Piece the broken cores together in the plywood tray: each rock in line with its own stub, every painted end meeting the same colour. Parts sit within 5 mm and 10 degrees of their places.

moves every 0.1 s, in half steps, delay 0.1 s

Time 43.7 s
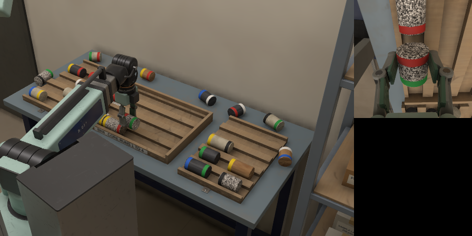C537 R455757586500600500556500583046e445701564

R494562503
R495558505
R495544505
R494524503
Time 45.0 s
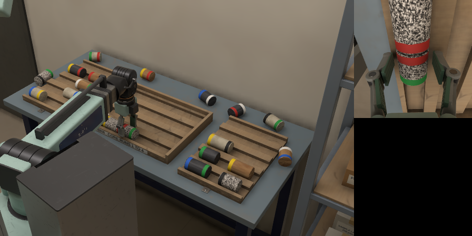C537 R454764587500600500556500583060e444707564

R465418537500514500500
R437432568500526500500
R412456593500536500500
R395480612500542500500
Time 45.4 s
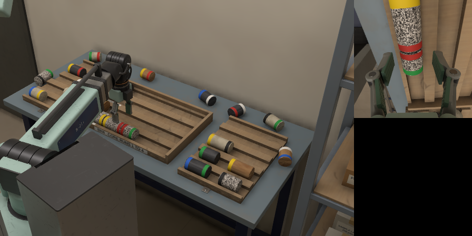C537 R446753596500600500565500576059e437698572

R386494619500546500500
R384498621500546500500
R382500622500546500500
R384500623500546502500
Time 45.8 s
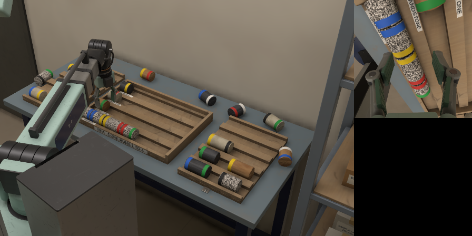C537 R427752615501600500582500557059e423697591

R382500624502548502500
R384500623502548502500
R382500622502548502500
R384500622500546502500
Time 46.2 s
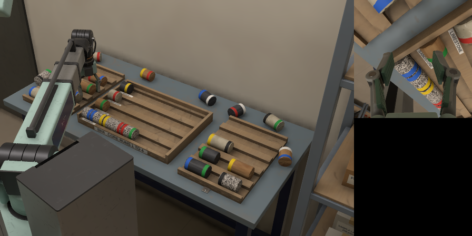C537 R406752638500600500596500529059e407697610

R384500621500546502500
R384500622500546500500
R382500622500548500500
R382500622500548500500
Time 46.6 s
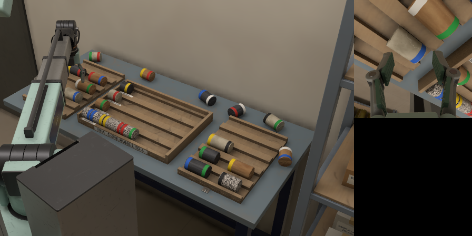C537 R387752658501600500600499503060e390697631

R382500622502548502500
R384504621502546502500
R384510622502546502500
R389524617500544500500
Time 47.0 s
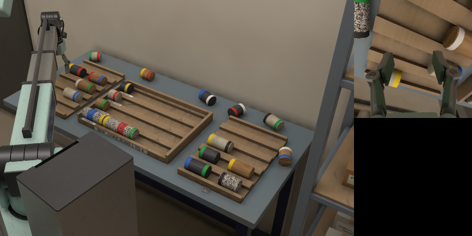C537 R370752675500600500598500480059e373697650

R398538607500542500500
R417542586500534500500
R438538563500524502500
R465524537502514502500
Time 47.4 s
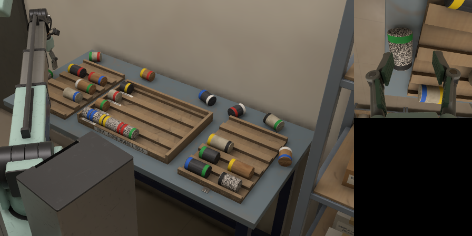C537 R354759692500600500591500459060e360702666

R484512516
hold
R500500500500500500500
R500500500
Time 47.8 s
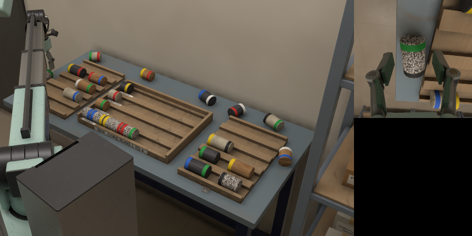C537 R353760693500600500591500458060e358704668

hold
R500512500
R502532500
R502550500
R502560500
R500550500
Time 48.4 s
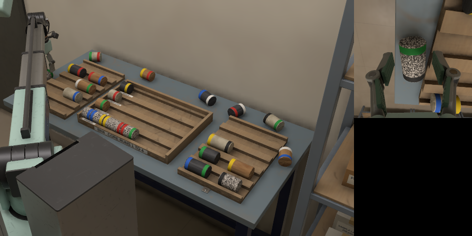C537 R353765693500600500591500458059e358709668

R500532498
R500514500
hold
R500502500500500500475
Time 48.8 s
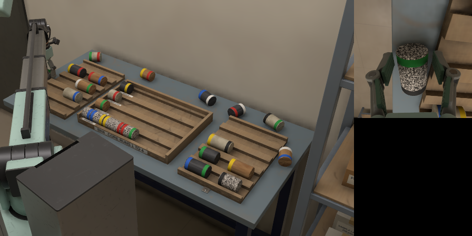C537 R353770693500600500591500458060e358713668

hold
hold
R500500500
hold
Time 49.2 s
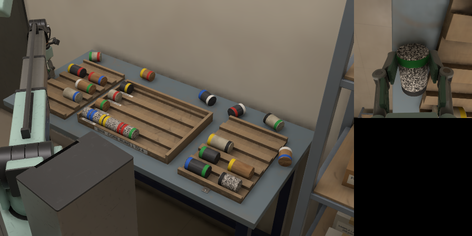C537 R353770693500600500591500458046e358713668

hold
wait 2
R500474500
R502448500
R505410495500498500500
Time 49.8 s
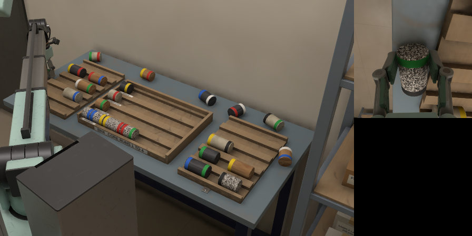C537 R353766693500600500591500458046e358711668

R516388484500494500500
R542398456500484500500
R572420425498474500500
R601454399498466500500
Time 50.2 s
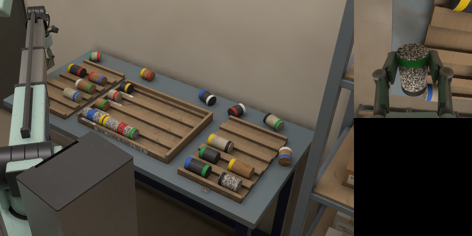C537 R360751685500600500594500467046e363697663

R615476383498460500500
R620492378500458500500
R622496376500456500500
R624496375500456500500
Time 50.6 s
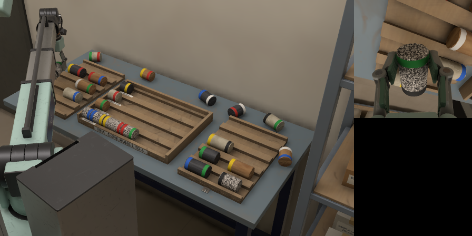C537 R378749668500600500599500487046e381694643

R622496376498456500500
R624498375498456500500
R624498375498456498500
R624498375500456498500
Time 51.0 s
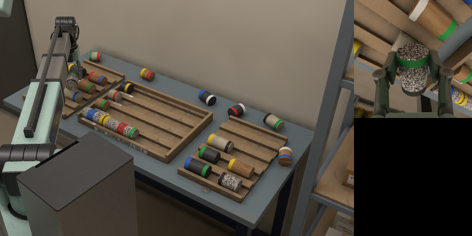C537 R398749648500600500599500512046e399695623

R621498374500456498500
R621498374500456500500
R622498376498456500500
R624498375498456500500
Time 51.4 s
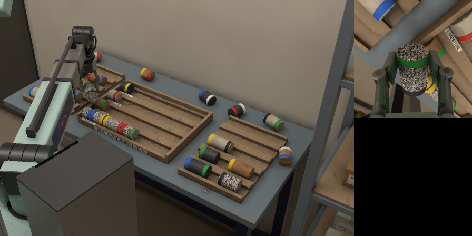C537 R418749627499600501593500536046e416695602

R624498375498456498500
R624498375500458498500
R622498376500458498500
R622498376500456498500
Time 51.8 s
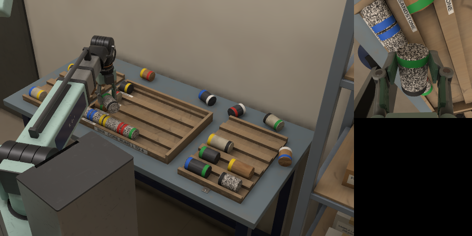C537 R441749605499600501580500560046e432695583

R622500376498456498500
R620508380498456498500
R615518385498460498500
R594522406500466498500
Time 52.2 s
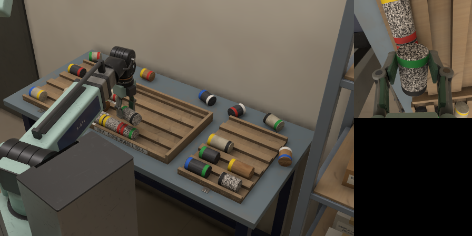C537 R458751587499600500565500576046e447697565

R571520429500476498500
R541514460500486498500
hold
R507502495
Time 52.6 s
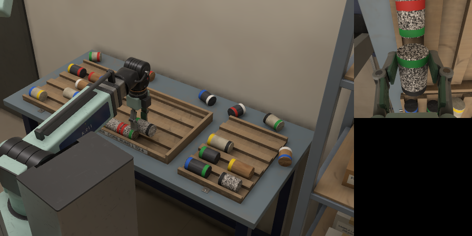C537 R467754578500600500556500583046e454699557

hold
hold
R498514500
R496534501
R496554503
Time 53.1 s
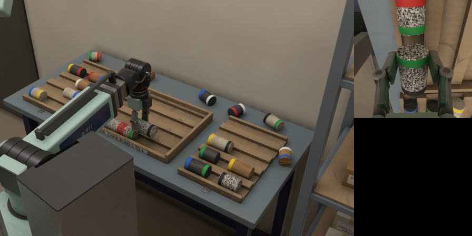C537 R467756578500600500556500583046e454701557

R497562505500498498500
R495556505
R493544505
R494524503
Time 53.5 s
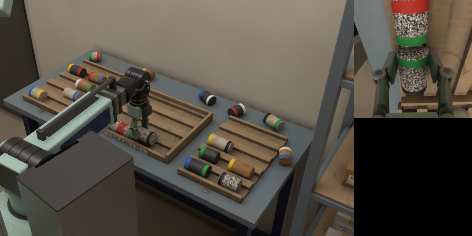C537 R466766579500600500556500583046e453709557

R496512501500502500513
hold
R500500500
hold
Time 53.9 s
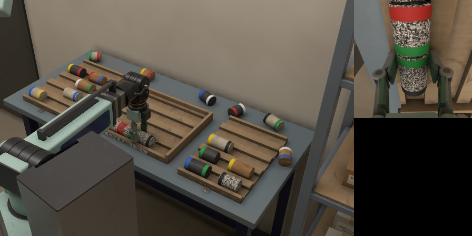C537 R466767579500600500556500583054e453710557

hold
hold
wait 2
R500474500
R504448497
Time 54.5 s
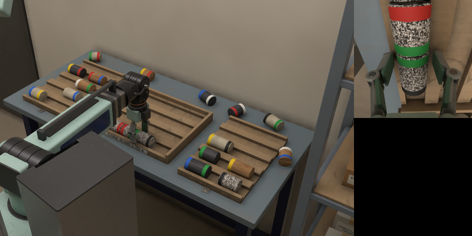C537 R466766579500600500556500583060e453709557

R524422482
R549416463
R584432436
R611458416
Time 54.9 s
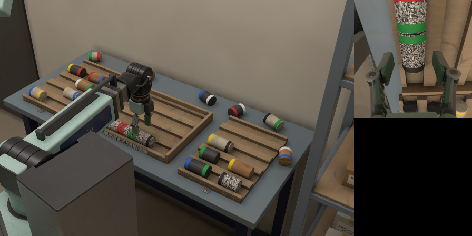C537 R472754574500600500556499583060e458699554

R631482401
R640494393
R642498391
R644500391
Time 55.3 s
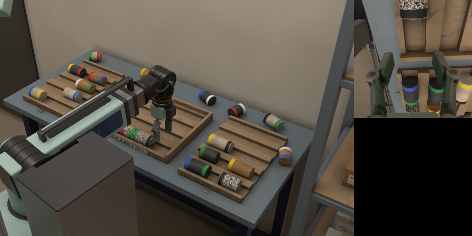C537 R494752558500600501556500583060e476697541

R644500391
R646500390498500498500
R644502391
R644504391
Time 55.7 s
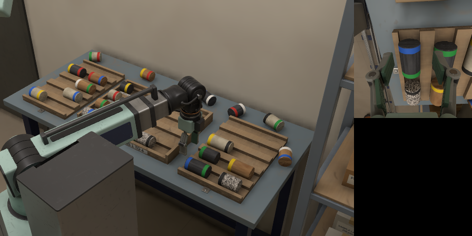C537 R517751540500600501556500583060e496697528

R640514393
R635524398
R611528416
R584526436
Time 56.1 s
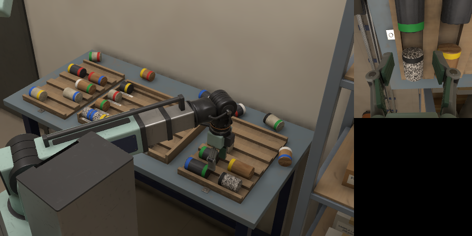C537 R541755523500600500556500583060e516699515

R549518463
hold
hold
hold
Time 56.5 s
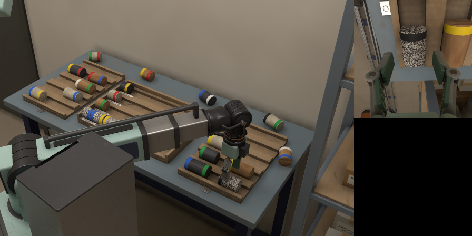C537 R545757519500600500556500583060e522701512

hold
R502522502500498500500
R502544502500496500500
R502560502
R502560502
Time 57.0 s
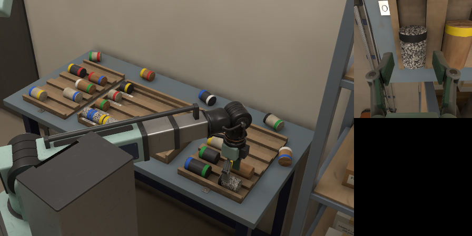C537 R546761519500600500555500583060e522706512

R500542500500498500500
hold
R500508500
R500502500500500500475
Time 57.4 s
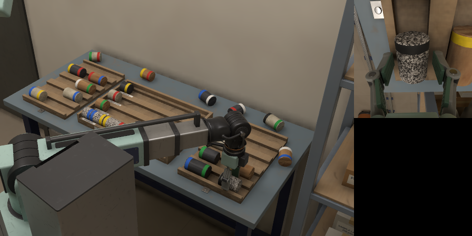C537 R546767520500600500554500584060e522710512

hold
hold
hold
hold
